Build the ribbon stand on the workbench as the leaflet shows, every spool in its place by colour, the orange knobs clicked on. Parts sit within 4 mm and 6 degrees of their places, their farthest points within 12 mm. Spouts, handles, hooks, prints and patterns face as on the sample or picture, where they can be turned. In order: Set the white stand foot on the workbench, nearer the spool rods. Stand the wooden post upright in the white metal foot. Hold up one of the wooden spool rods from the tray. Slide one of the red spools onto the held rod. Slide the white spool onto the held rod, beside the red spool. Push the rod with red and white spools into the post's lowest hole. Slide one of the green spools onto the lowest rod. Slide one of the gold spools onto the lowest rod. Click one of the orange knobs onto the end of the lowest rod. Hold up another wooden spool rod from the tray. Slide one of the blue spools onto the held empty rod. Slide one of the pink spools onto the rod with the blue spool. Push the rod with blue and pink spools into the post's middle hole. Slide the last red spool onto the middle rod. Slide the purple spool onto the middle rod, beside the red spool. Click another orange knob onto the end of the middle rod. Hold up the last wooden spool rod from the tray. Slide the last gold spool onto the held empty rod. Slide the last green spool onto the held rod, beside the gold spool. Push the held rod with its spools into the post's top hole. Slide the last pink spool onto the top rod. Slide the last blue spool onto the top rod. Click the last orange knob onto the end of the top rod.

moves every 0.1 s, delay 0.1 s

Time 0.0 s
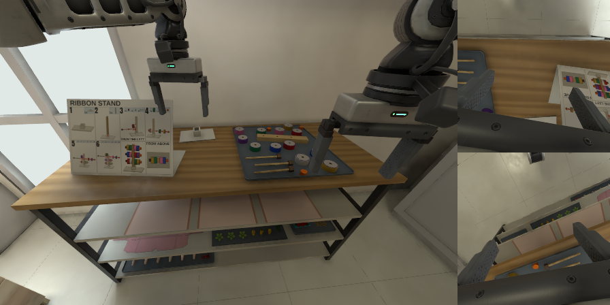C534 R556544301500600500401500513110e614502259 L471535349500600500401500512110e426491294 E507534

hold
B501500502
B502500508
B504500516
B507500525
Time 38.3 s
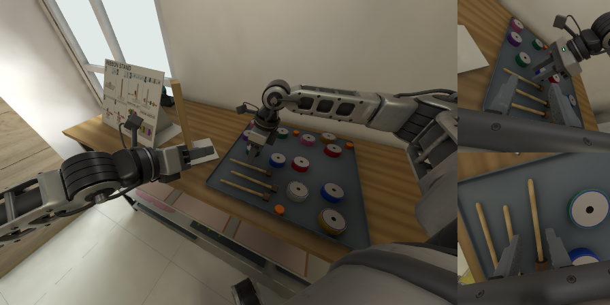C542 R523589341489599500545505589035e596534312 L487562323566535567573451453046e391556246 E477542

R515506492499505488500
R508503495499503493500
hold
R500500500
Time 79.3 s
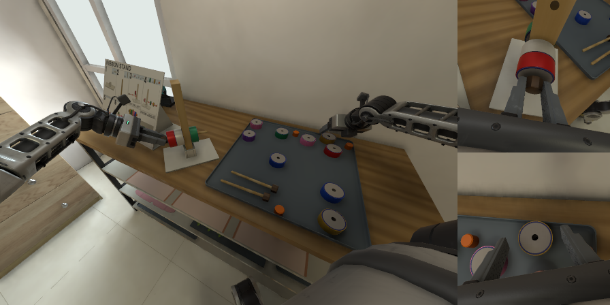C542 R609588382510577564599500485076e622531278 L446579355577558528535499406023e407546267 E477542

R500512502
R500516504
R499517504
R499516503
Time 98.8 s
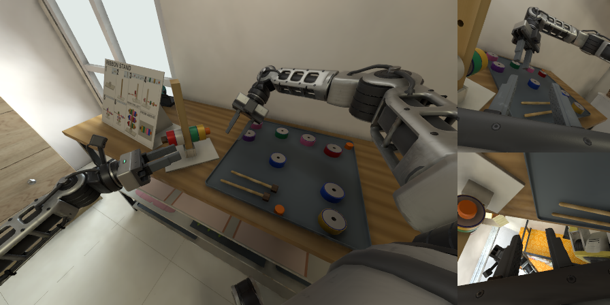C542 R506574352450570449587539468035e576526322 L471564326584488553549472417047e399579230 E477542

R511503485508483496500 L527504517502494482500
R511504486507484496500 L524505518501495485500
R511505486507484497500 L519504515501496488500
R511505486508483497500 L510503509
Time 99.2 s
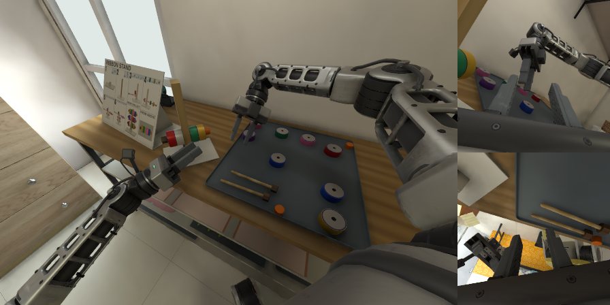C542 R510575346465577447593537492035e577524322 L481566332575469558547463420047e414590232 E477542

R510505486508483497500 L503501503500499498500
R510506486507483497500
R511507487507483497500
R511507487508483497500
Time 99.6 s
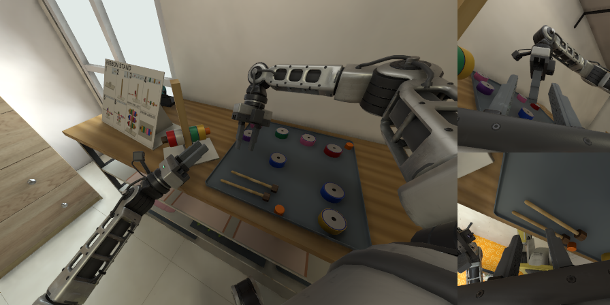C542 R514577340481584450593532520035e579523321 L483566334572465560547461421047e420593233 E477542

R510507487508484497500
R510507487508484496500
R510508487507483496500
R510508487507483497500
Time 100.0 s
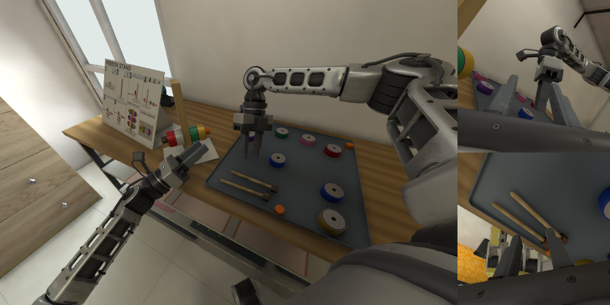C542 R519580334497591458586524545035e581521320 L483566334572465560547461421047e420593233 E477542

R510509488507484497500
R510510488508484497500e503495498
R509510488508483497500
R509510488508483497500
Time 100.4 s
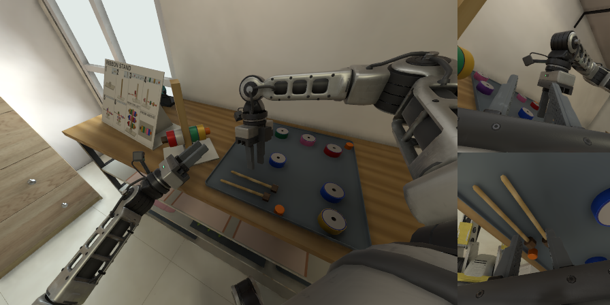C542 R524585328512595471570512570035e583520319 L483566334572465560547461421047e420593233 E477542

R509511489507484497500
R508510490506486497500
R506508492505489498500
R503504496
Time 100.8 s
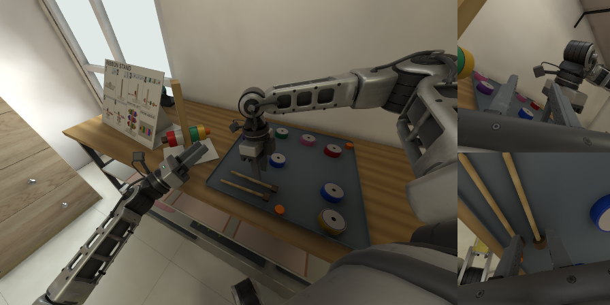C542 R527589324521596483555503584035e584520318 L483566334572465560547461421047e420593233 E477542

R501501499500498500500
hold
R500500500500500500500
hold
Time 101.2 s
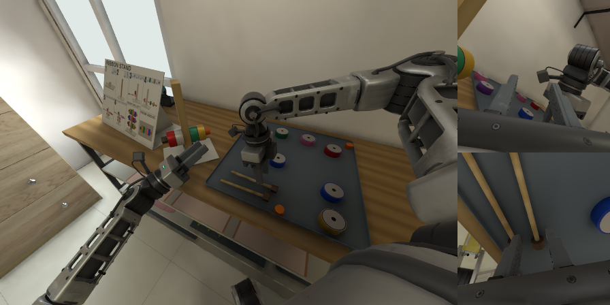C542 R528590323522597486550501587035e585520318 L483566334572465560547461421047e420593233 E477542

R500505500
R501510500
R501515499
R501517499
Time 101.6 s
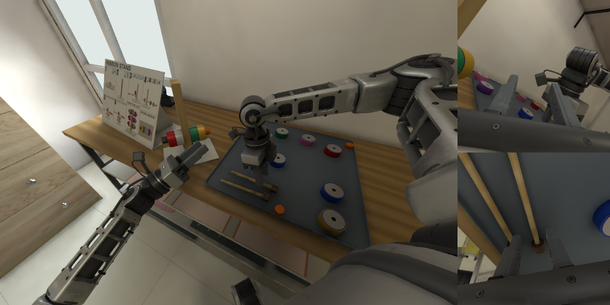C542 R528593323522597487550500587035e585521318 L483566334572465560547461421047e420593233 E477542

R501516499
R501512499
R500507500
hold
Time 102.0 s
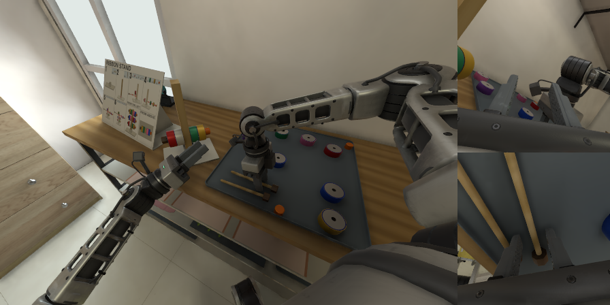C542 R528599322522597487550500587035e584524319 L483566334572465560547461421047e420593233 E477542

hold
R500500500500500500465
hold
hold
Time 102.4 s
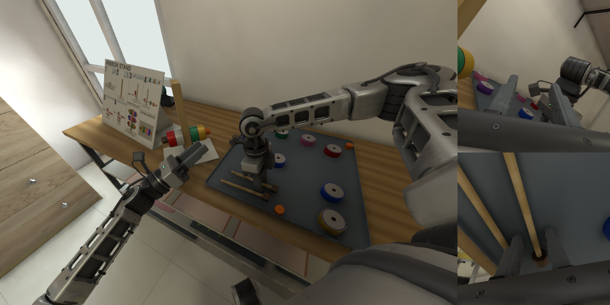C542 R528599323522597487550500586017e584524319 L483566334572465560547461421047e420593233 E477542

hold
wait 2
R500490500
R500480500
R498475503502503500500
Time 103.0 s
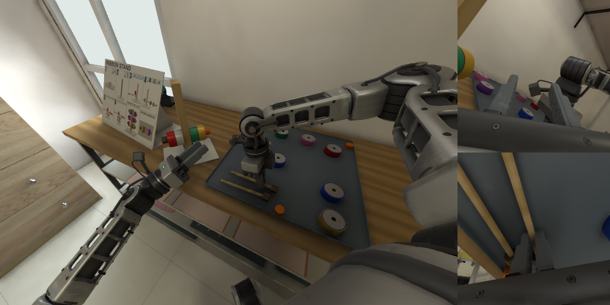C542 R528596323522597487550500586007e585523318 L483566334572465560547461421047e420593233 E477542

R496476505504507499500
R493480509507511499500e494488501
R490486512510513499500e493488502
R489489513511515500500
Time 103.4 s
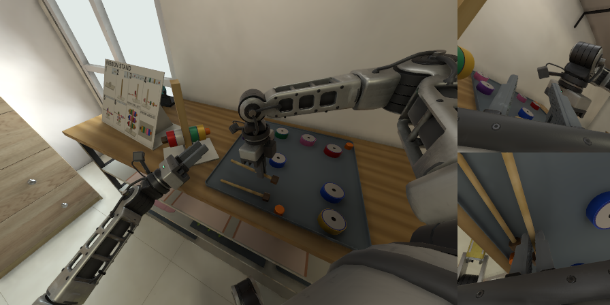C542 R527588325522597490558495581007e584519318 L483566334572465560547461421047e420593233 E477542

R489489513511516500500
R488489513511516501500
R488489513511516502500
R488488512510516502500
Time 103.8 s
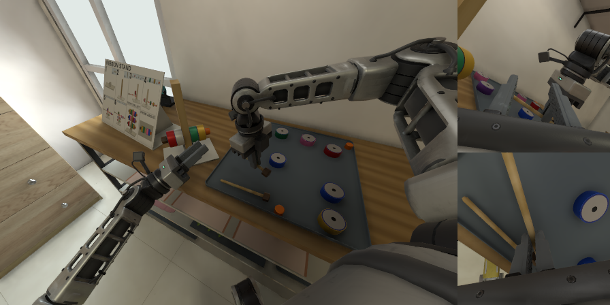C542 R522583330521598501575483564007e580516319 L483566334572465560547461421047e420593233 E477542

R488488512510516502500
R488488512510516503500
R488487511510516504500
R488487511510515504500
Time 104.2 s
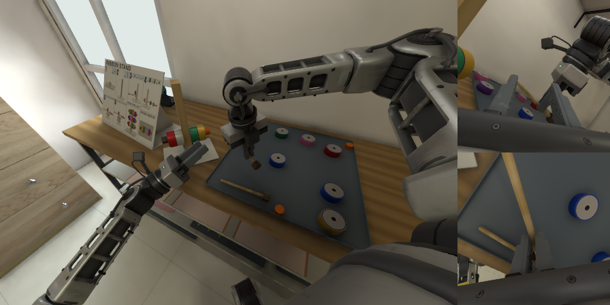C542 R517578336519598511588478541007e577513320 L483566334572465560547461421047e420593233 E477542

R488487510510515504500
R487486510510516505500e491489500
R487486509510516506500
R487486509509516506500
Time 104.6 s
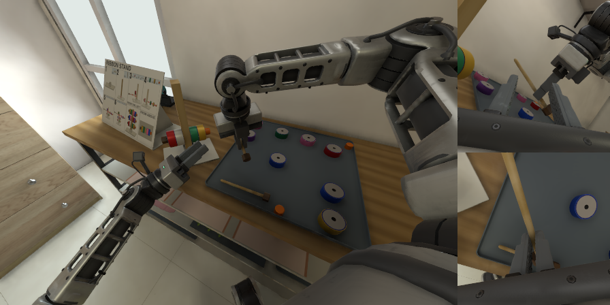C542 R510571341516596523597481513007e572509320 L483566334572465560547461421047e420593233 E477542

R488486509509515506500
R488485508509515506500
R487485507509515507500
R487485507509515508500
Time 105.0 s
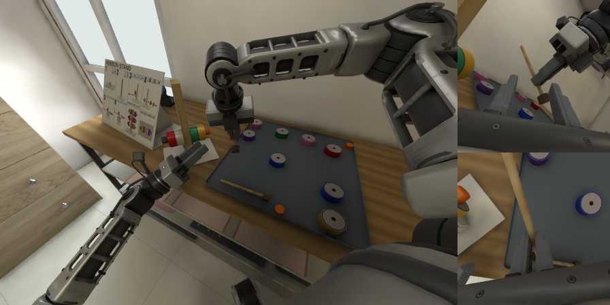C542 R505565344514594532599490488007e569506321 L483566334572465560547461421047e420593233 E477542

R488485507509515508500
R487484506508515509500
R487484506508515509500
R487486504508514509500
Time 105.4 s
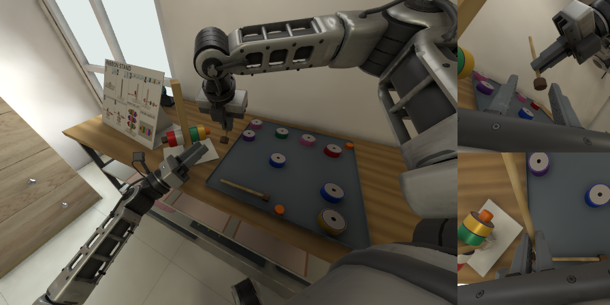C542 R500558347510591541594505466007e565503320 L483566334572465560547461421047e420593233 E477542

R487488502507513509500
R488494499505510507500
R489500496503506504500
R494502496
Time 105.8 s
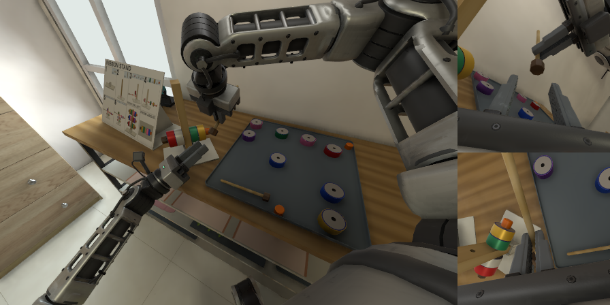C542 R494555347508587548585519451007e561502321 L483566334572465560547461421047e420593233 E477542

R498501498501501501500
hold
R500501500500500500500
hold
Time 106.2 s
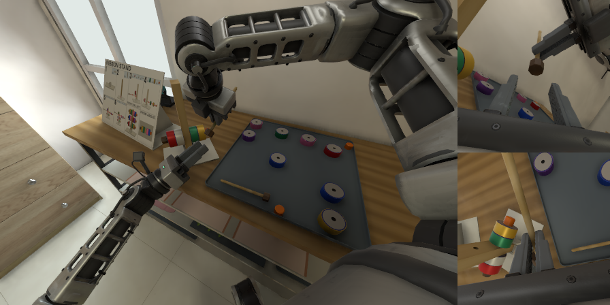C542 R493555347508587549584521450007e561502321 L483566334572465560547461421047e420593233 E477542

R500500500
L502498502
L505494505500501500500
L508490508
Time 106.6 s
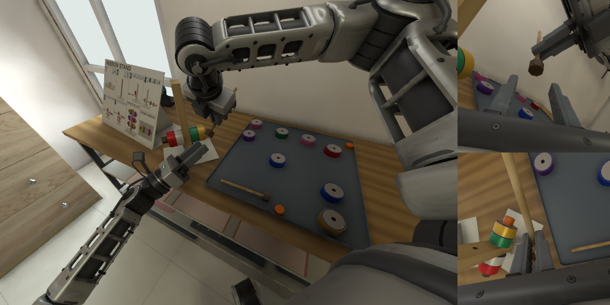C542 R493555347508587549584520450007e561502321 L484566334572465560547461421047e420593234 E477542

L509488511
L509489511500500501500
L508490509
L505494506
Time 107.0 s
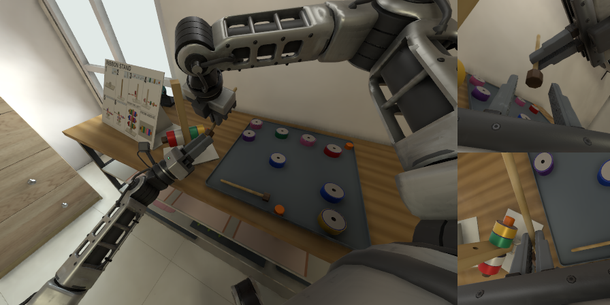C542 R493555347508587549584520450007e561502321 L487561338573465559546461420047e421591239 E477542

L502497503
hold
hold
L500500500500500500460
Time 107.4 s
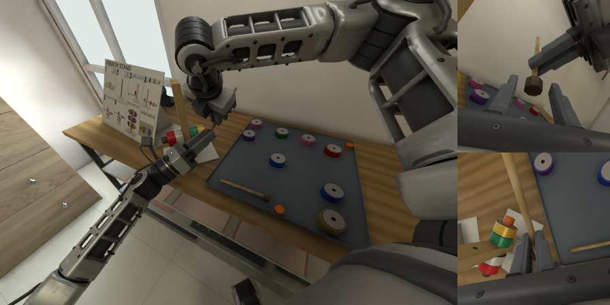C542 R493555347508587549584520450007e561502321 L489560340573465559546461420047e422590241 E477542

L500501500500500500460
L500501500500500500462
hold
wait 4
R500500500500500500527
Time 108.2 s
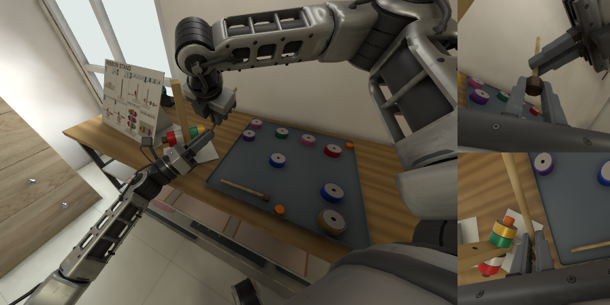C542 R493555347508587549584520450007e561502321 L489560340573465559546461420023e422590241 E477542

hold
hold
hold
R501495497
R501485491
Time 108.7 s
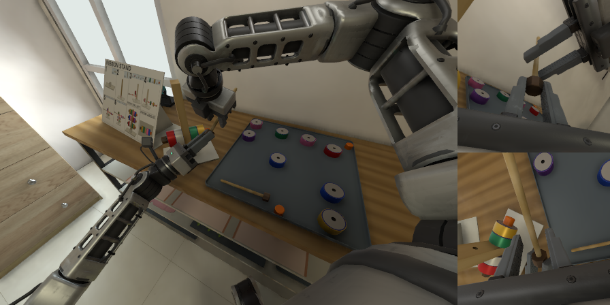C542 R493555347508587549584520450034e561502321 L489560340573465559546461420023e422590241 E477542

R507478484500501499500e505485493
R518476477499501498500
R531480474499502497540
R541486474499503497540
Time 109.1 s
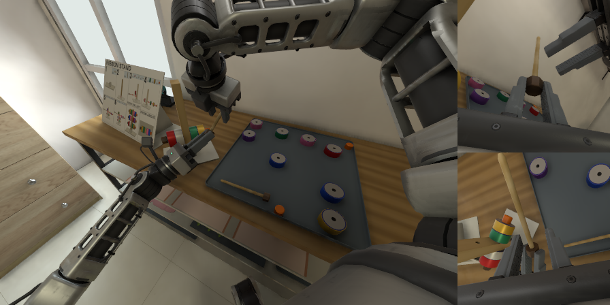C542 R497547340509587548584519449034e564497318 L489560340573465559546461420023e422590241 E477542

R548496477498503496540
R551506483497503495510
R550517491497504495500
R547527499498504495500
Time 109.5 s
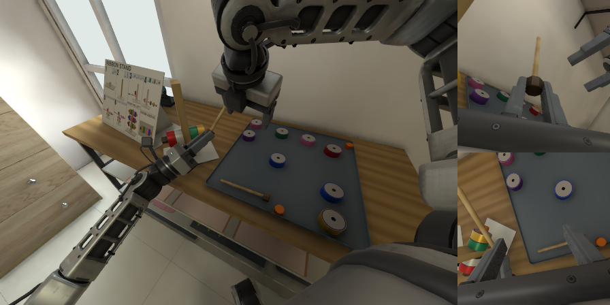C542 R519546330517587545583512445083e583500313 L489560340573465559546461420023e422590241 E477542

R541534506498503495500e532522491
R535539512498503496500e526523492
R529542516498503496500e520524495
R525545520499503496500e513523498
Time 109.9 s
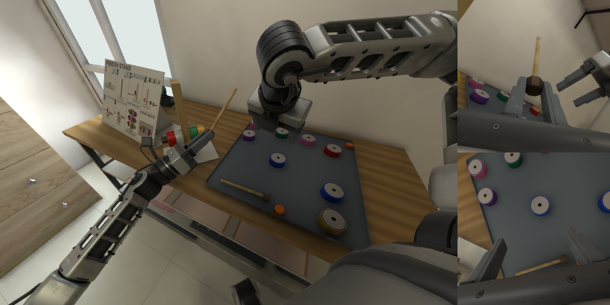C542 R535561334524587542581506441083e595510310 L489560340573465559546461420023e422590241 E477542

R521546523499502497500e509521499
R517546524499502498500e505518501
R514542523499502498500
R510535520500501498500
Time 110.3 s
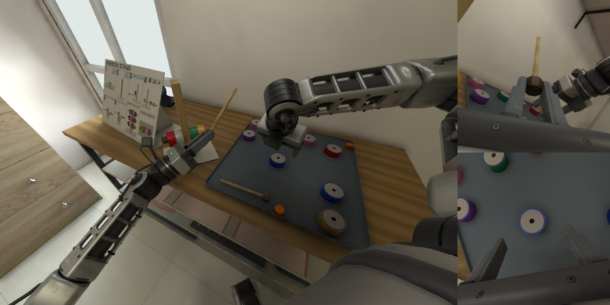C542 R544581343530587539579501438083e597518310 L489560340573465559546461420023e422590241 E477542

R506523514
R503510506500500500500
hold
hold
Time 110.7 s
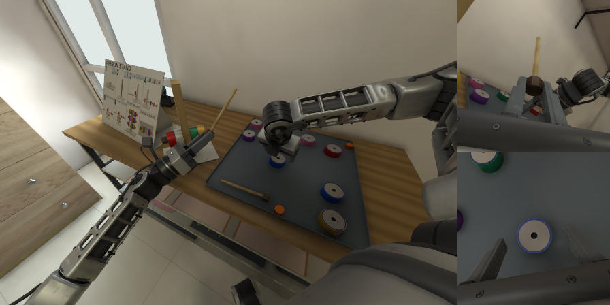C542 R547589348531587539578500438083e597520311 L489560340573465559546461420023e422590241 E477542

hold
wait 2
R499500500
hold
hold
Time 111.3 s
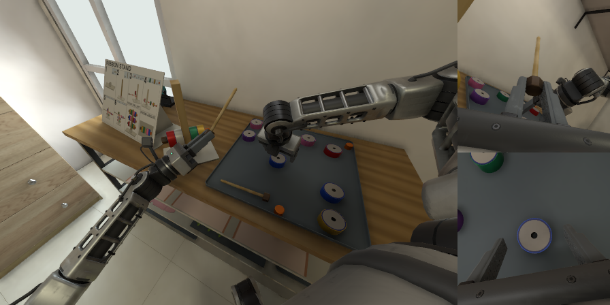C542 R546589348531587539578500438083e597520311 L489560340573465559546461420023e422590241 E477542

hold
R500505501
R501511502
R501517502
R502519503
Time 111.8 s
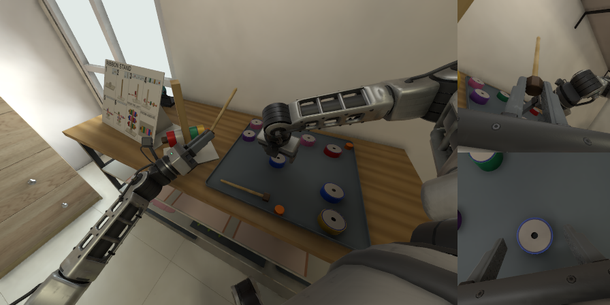C542 R546591348531587539578500438083e596521311 L489560340573465559546461420023e422590241 E477542

R502517502
R501513501
R501507501
R500502501
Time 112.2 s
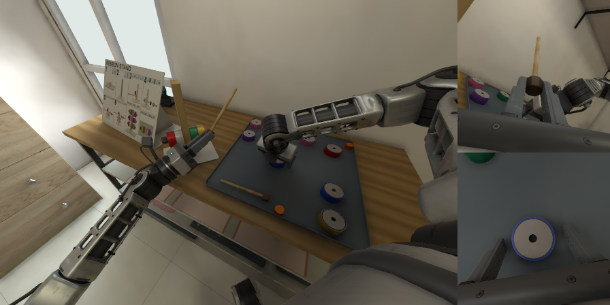C542 R547598349531587539578500438083e595524312 L489560340573465559546461420023e422590241 E477542

hold
R500500500500500500460
R500500500500500500460
R500500500500500500460
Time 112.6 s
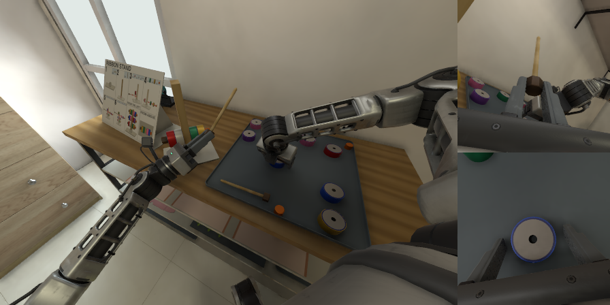C542 R547599349531587539578500438081e595524312 L489560340573465559546461420023e422590241 E477542

R500500500500500500460
R500500500500500500490
R500500500500500500490
R500500500500500500490
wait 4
R500491500
R499480500e503490497
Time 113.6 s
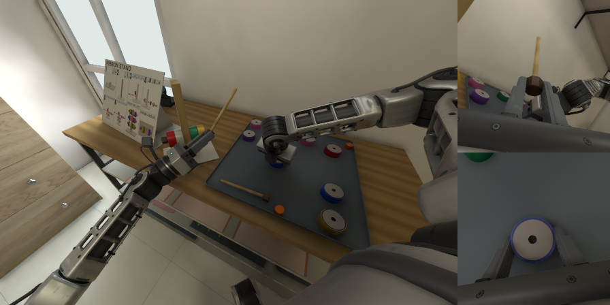C542 R547598349531587539578500438056e595524312 L489560340573465559546461420023e422590241 E477542

R496471502498499502500
R492467504496497504500
R486466508494495508500
R481466510492493511500
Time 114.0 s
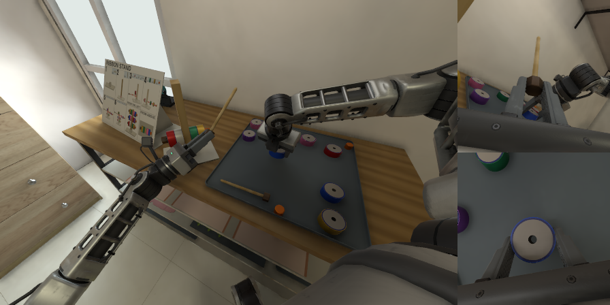C542 R545586351526589536580501440056e597520310 L489560340573465559546461420023e422590241 E477542

R478466512491492513500
R477466512491492513500
R476466512491492514500
R476465512491491514500e491489504
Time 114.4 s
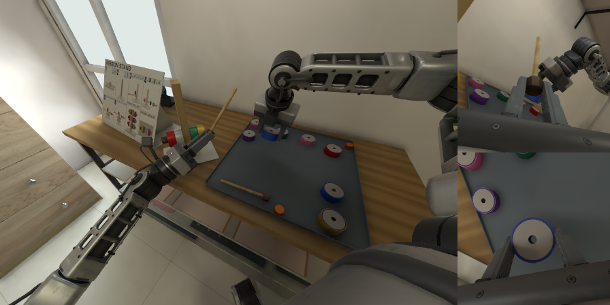C542 R534569356502597524586511450056e597515310 L489560340573465559546461420023e422590241 E477542

R477465511490491513500
R477465511490492513500
R477466511490492514500
R478465511491492514500
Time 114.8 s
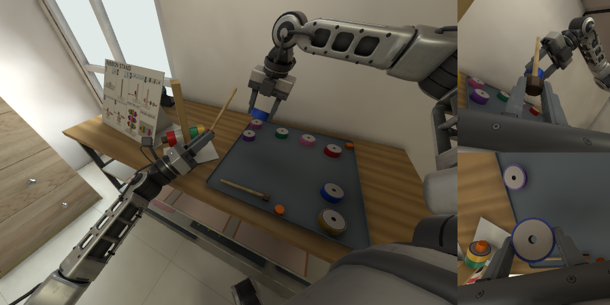C542 R525556361483598510588520458056e593512312 L489560340573465559546461420023e422590241 E477542

R478465511491492513500
R477465511491492513500
R478468509491492512500
R480472507492493511500
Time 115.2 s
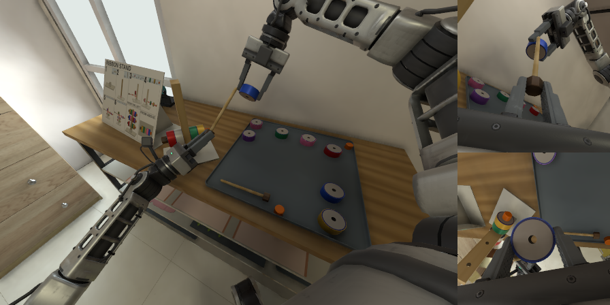C542 R515541365463593494588532465056e584509316 L489560340573465559546461420023e422590241 E477542

R484482503495495508500
R489493499497497505500
R495499498
hold
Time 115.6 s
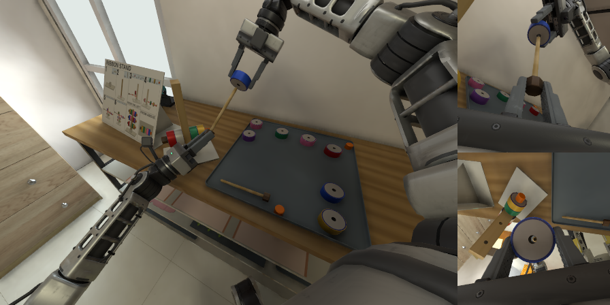C542 R509534366455588484586539468056e575508319 L489560340573465559546461420023e422590241 E477542

hold
hold
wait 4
R499502499
R498504497
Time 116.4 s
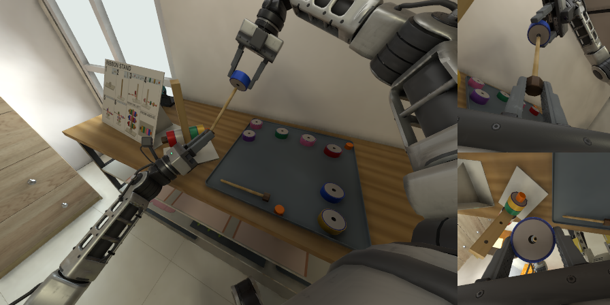C542 R509534366455588484586539468056e575508319 L489560340573465559546461420023e422590241 E477542

R495507494
R493509491
R490513487
R487517484
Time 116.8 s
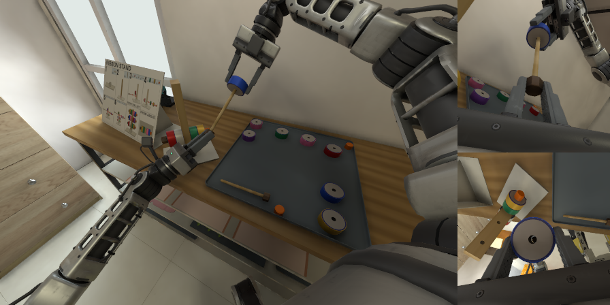C542 R506538362455588484586539468056e578510319 L489560340573465559546461420023e422590241 E477542

R484520481e507503498
R483521479
R482521479
R483522479
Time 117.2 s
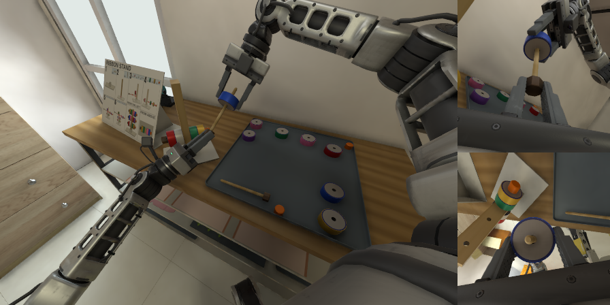C542 R500546355455588484586539468056e580511319 L489560340573465559546461420023e422590241 E477542

R483522479
R483520480
R485518483
R488514486
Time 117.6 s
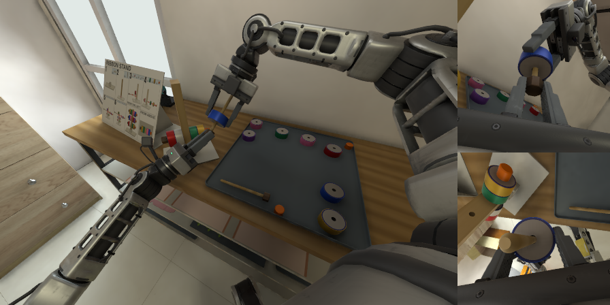C542 R493555346455588484586539468056e580514319 L489560340573466559546461420023e421590241 E477542

R494508492
hold
hold
R500500500500500500516
R500500500
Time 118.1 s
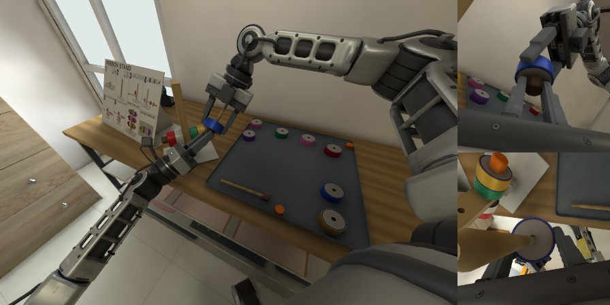C542 R490558343455588484586539468056e580515319 L489560340573465559546461420023e422590241 E477542

hold
hold
R501498500
R505488499
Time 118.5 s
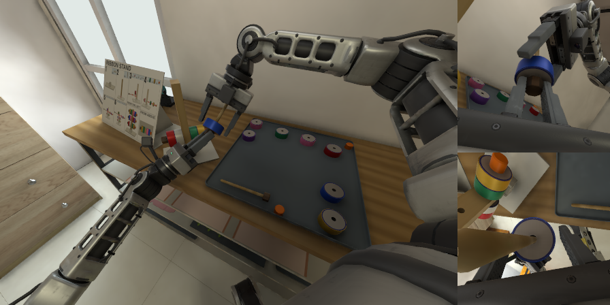C542 R490558343455588484586539468072e580515319 L489560340573465559546461420023e422590241 E477542

R511477497501501500500
R521476494502502498500
R531481492504504496512
R542495491507507494500
